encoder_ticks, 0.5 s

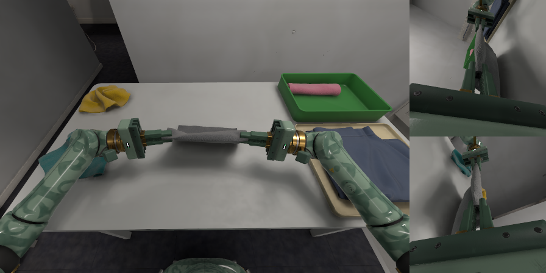R joints 22 38 -18 108 135 -65 50, 472 -115 140, 18 98 -7, 28 1 96, 8. L joints 23 36 -19 107 133 -66 51, 477 107 140, 18 -98 -7, -26 2 -96, 10. Torso joints 235. Base. Head 0 52. Camera 187 0 511, 61 0 -79, 0 -100 0
2298,2478,1838,3272,3580,1306,2621,8,2314,2463,1830,3264,3560,1302,2626,10,235,0,0,2048,2048,2640

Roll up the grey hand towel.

2287,2411,1893,3243,3594,1238,2409,5,2303,2395,1885,3228,3589,1229,2406,5,235,0,0,2048,2048,2640
